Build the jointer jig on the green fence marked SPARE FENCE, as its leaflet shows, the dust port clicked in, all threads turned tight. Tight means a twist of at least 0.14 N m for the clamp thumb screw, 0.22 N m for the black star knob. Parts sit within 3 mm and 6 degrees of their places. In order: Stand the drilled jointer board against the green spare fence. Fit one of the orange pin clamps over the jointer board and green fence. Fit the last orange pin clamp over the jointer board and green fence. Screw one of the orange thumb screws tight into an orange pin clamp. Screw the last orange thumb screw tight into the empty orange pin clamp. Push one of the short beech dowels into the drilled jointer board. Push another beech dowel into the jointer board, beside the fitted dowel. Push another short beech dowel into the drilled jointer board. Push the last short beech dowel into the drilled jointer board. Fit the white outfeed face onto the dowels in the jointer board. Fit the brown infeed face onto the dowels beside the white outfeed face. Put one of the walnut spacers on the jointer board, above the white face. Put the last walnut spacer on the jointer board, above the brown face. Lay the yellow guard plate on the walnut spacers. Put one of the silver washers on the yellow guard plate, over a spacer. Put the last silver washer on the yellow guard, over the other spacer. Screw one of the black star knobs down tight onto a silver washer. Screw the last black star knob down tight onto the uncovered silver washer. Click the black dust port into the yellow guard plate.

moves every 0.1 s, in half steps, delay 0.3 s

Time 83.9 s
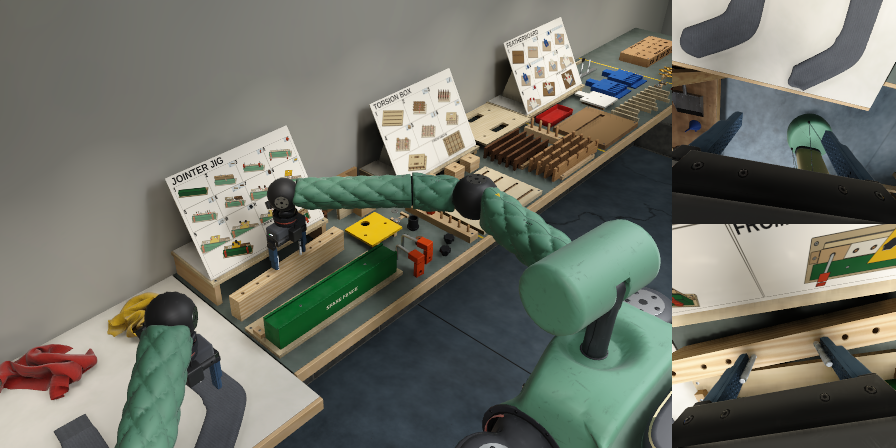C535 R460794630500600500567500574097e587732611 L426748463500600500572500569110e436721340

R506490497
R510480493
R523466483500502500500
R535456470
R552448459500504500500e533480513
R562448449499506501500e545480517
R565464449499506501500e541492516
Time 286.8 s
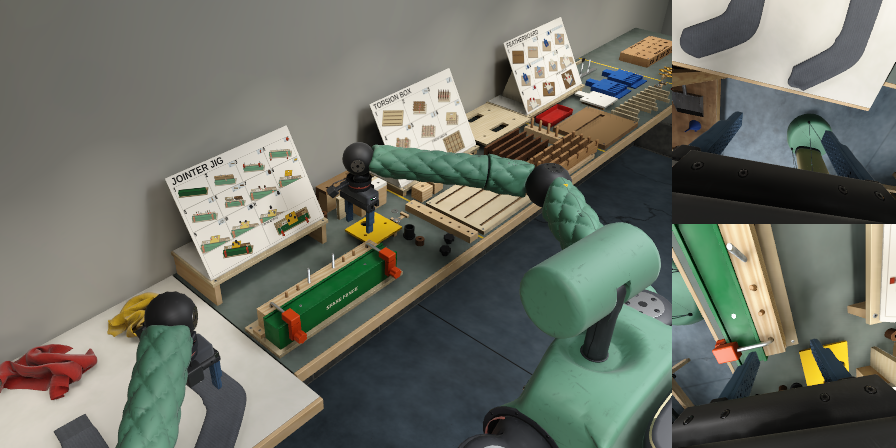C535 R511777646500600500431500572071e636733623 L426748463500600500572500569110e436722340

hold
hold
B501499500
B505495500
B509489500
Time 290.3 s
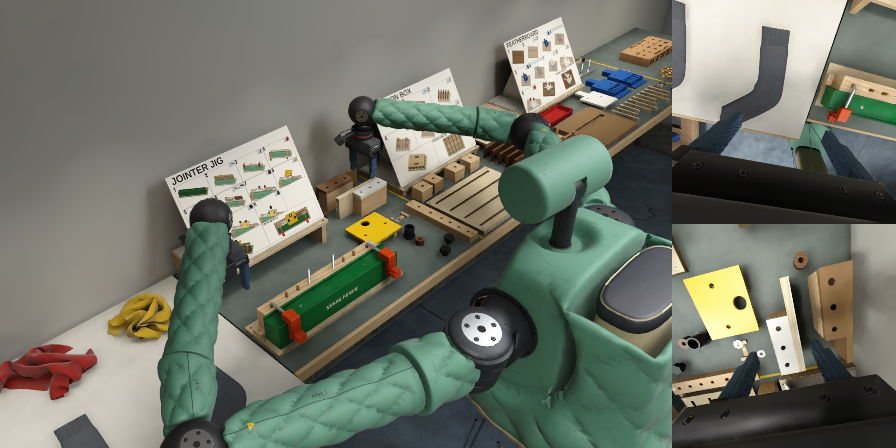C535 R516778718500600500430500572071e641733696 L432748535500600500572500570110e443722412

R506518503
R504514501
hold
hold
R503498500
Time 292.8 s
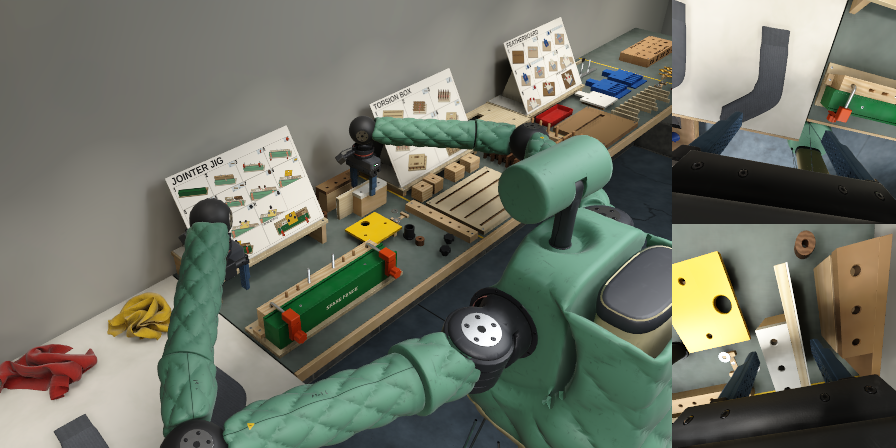C535 R516794719500600500431500572071e641741696 L432748535500600500572500570110e443722412

hold
hold
R503490500e483494500
R503478500
R504460499
R503446497
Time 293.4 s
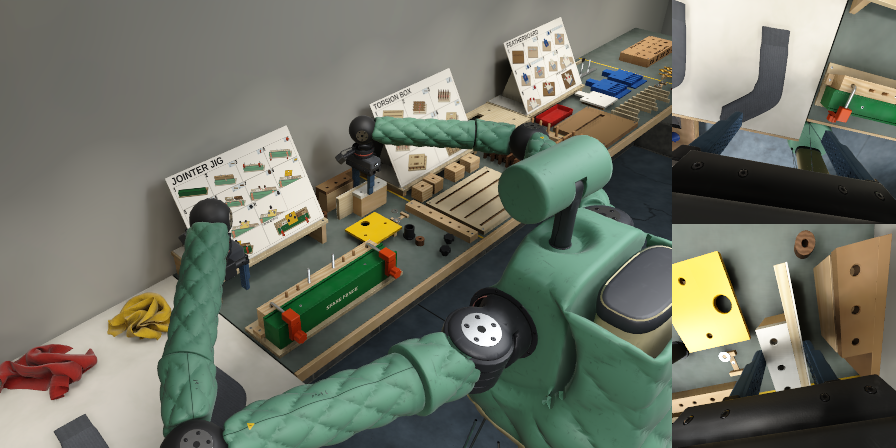C535 R516794720500600500431500572052e641740696 L432748535500600500572500570110e443722412

R501430499
R503418500
R503414497e480466500
R501418493e479468499
R499426479e476472499
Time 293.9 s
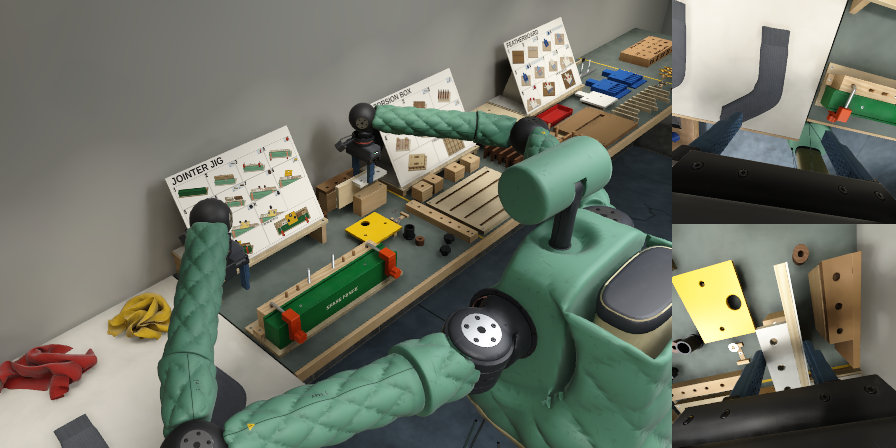C535 R516778719500600500431500572052e641734696 L432748535500600500572500570110e443722412

R494440460e480480497
R489458438e476488499 Le493502516
R483474418e472496497
R476488400e466500497 Le494490511
R472504384e456508496
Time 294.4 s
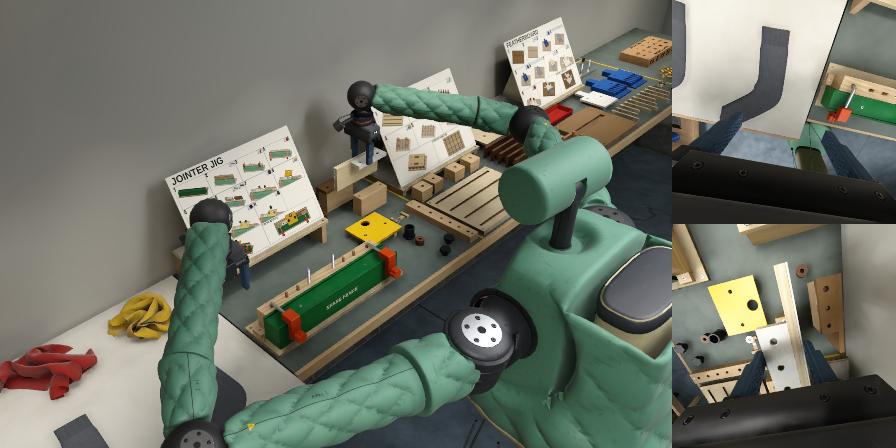C535 R515762713500600500431500572052e640727696 L433748535500600500572500570110e443722412

R465504383 Le493498513
R462510383
R453504380
R452510384
R449506387
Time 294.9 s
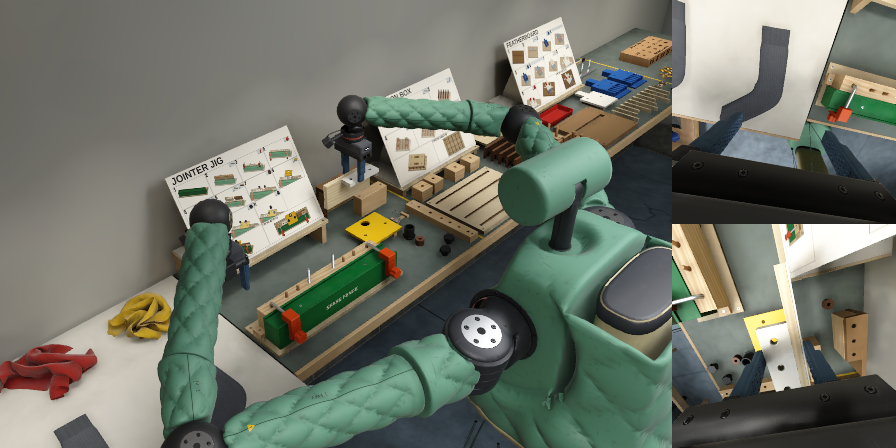C535 R505762680500600500431500572052e630725695 L432747535500600500572500570110e443722413

R449508387
R448508385
R448506388e404502469
R448506385e402502465
R446506384e401506460
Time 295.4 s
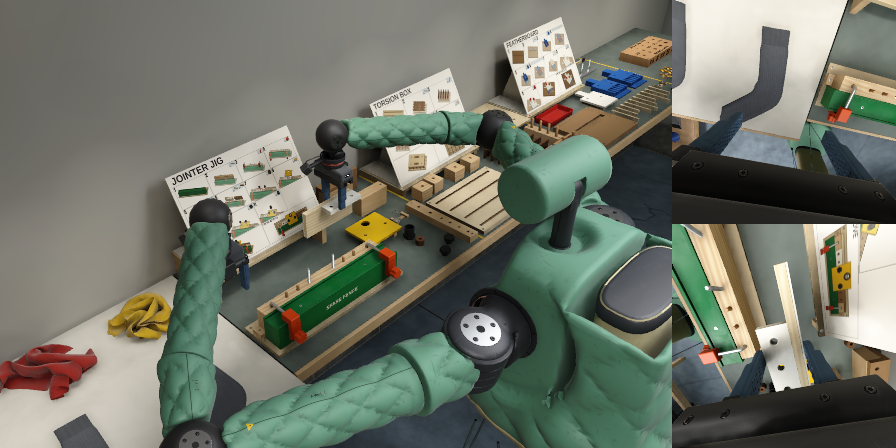C535 R490765649500600500431500572052e608728690 L432748535500600500572500570110e443722413

R446506384e402504456
R449506387
R452506392
R453504400
R462504414
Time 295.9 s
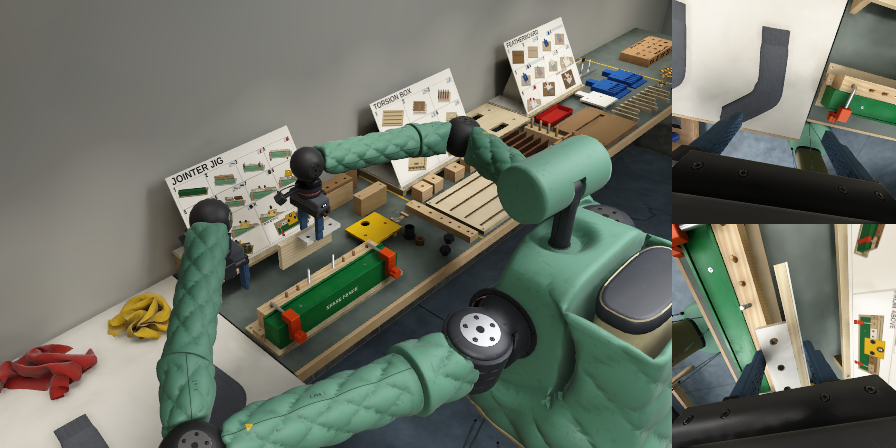C535 R475768617500600500431500572052e584727680 L432748535500600500572500570110e442722413

R470502428e435504455
R479500450e456498467
R489498469e466504475
R496498484e480510483
R501494496 Le497498506
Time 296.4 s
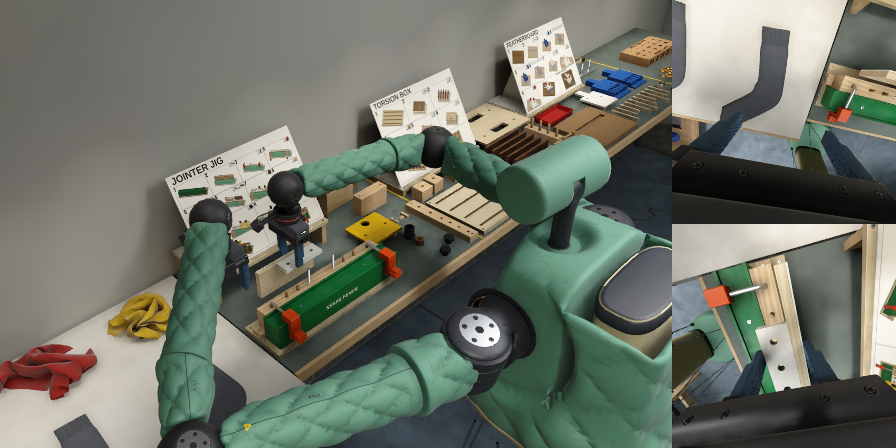C535 R464770596500600500431500572052e567727669 L432748535500600500572500570110e442722413

hold
hold
hold
hold
hold
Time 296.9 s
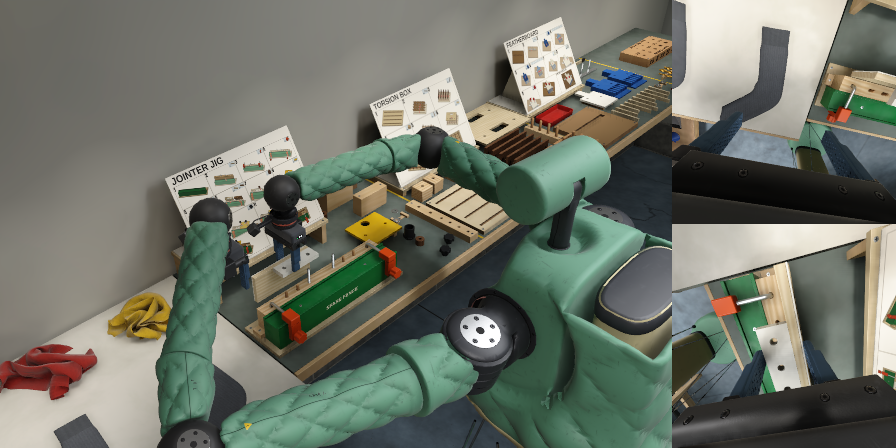C535 R463770594500600500431500572052e565727668 L432748535500600500572500570110e442721413

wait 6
R504494501
hold
hold
hold
R501500499
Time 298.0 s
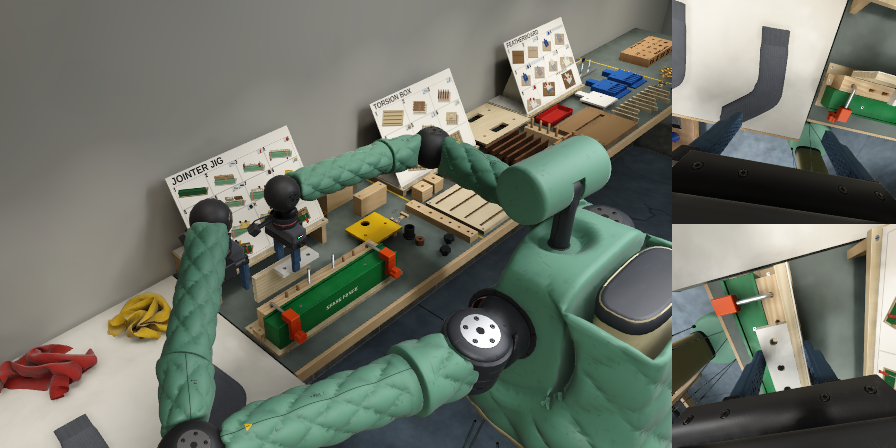C535 R463770594500600500431500572052e565727668 L432748535500600500572500570110e442721413

R500504500
R499510501
R499514501
R503520500
R504522499
R504526499
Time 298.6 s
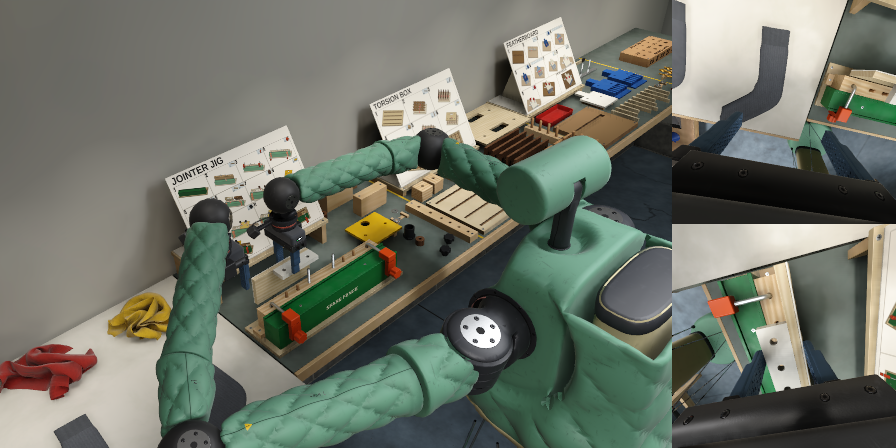C535 R463773594500600500431500572052e565728668 L432748535500600500572500570110e442721413

R506526497
R506520497
R504510499
R503502500
hold
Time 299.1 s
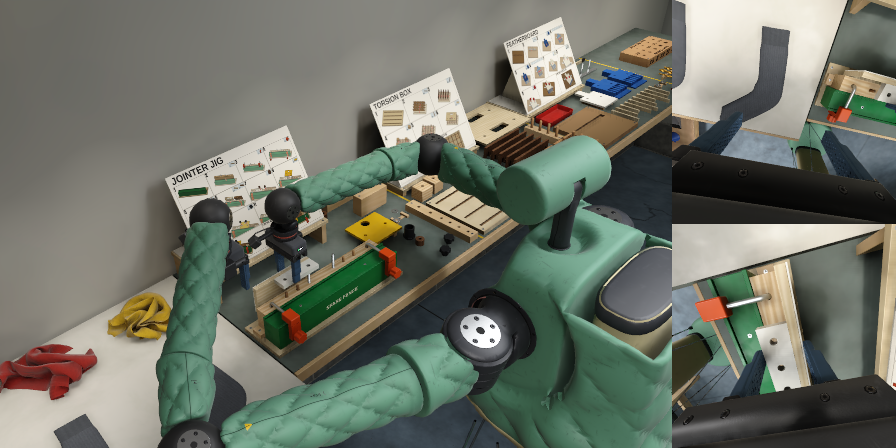C535 R463780593500600500431500572052e565732668 L432748535500600500572500570110e442721413

hold
R503500500
R503506500
R503512500
R503516500
R503520500
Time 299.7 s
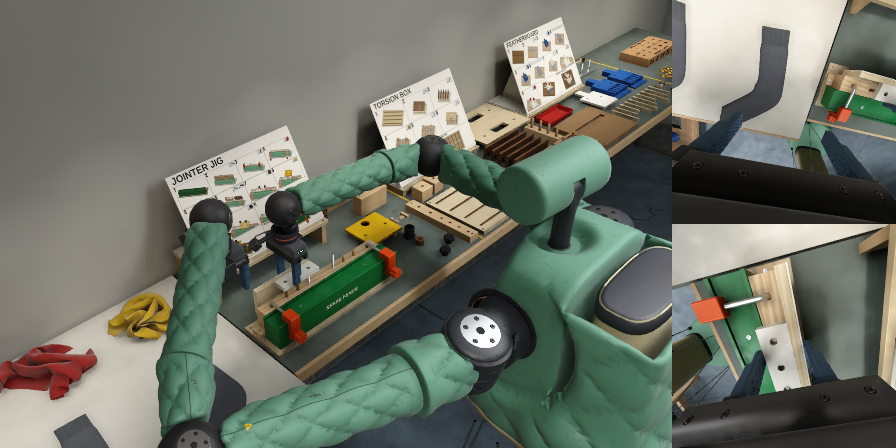C535 R463782593500600500431500572052e565734668 L432748535500600500572500570110e442721413

R504522499
R504522499
R503518500
R503512500
R503508500
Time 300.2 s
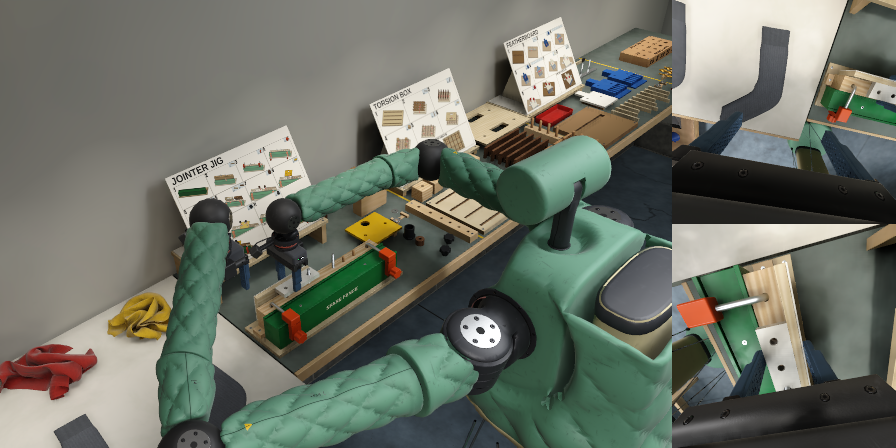C535 R463788593500600500431500572052e565738668 L432748535500600500572500570110e442721413

R503504500
R503502500
hold
R503502500500500500500
hold
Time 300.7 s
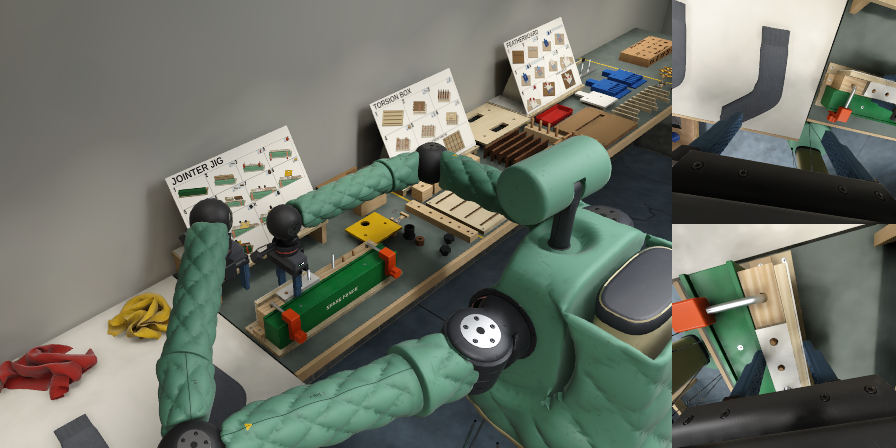C535 R463791593500600500431500572052e565739668 L432747535500600500572500570110e442721413

hold
R503504500500500500513
hold
hold
hold
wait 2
